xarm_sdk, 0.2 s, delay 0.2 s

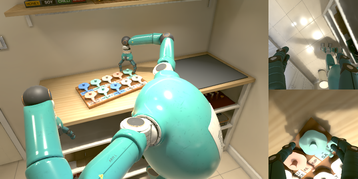R 436 -538 911, 1 2 -100, -99 -11 -1, 97, tips 0 -58 146, 12 57 147, -12 56 147. L 323 359 1056, 1 0 -100, 0 -100 0, 126, tips 0 75 145, 12 -74 147, -12 -74 147. Base. Camera -83 639 1578, 31 -77 -56, -94 -35 -4
right.set_servo_cartesian([436.3, -537.6, 911.0, -179.4, 1.0, -83.7])
right.set_gripper_position(657)
right.move_thumb(0.0, -57.9, 145.7)
right.move_index(11.5, 56.7, 146.8)
right.move_middle(-11.5, 56.4, 147.1)
left.set_servo_cartesian([323.2, 358.8, 1055.6, -179.8, -0.3, 0.1])
left.set_gripper_position(850)
left.move_thumb(0.0, 75.1, 145.4)
left.move_index(11.5, -74.1, 146.5)
left.move_middle(-11.5, -74.1, 146.5)
base.move(0.0, 0.0, 0.0)

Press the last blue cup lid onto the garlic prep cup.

right.set_servo_cartesian([426.5, -535.1, 972.8, -179.4, 1.0, -83.6])
right.set_gripper_position(663)
right.move_thumb(0.0, -58.9, 145.7)
right.move_index(11.5, 57.1, 146.7)
right.move_middle(-11.5, 56.8, 147.0)
left.set_servo_cartesian([323.2, 358.9, 1055.6, -179.8, -0.3, 0.1])
base.move(-0.1, -0.1, 0.0)
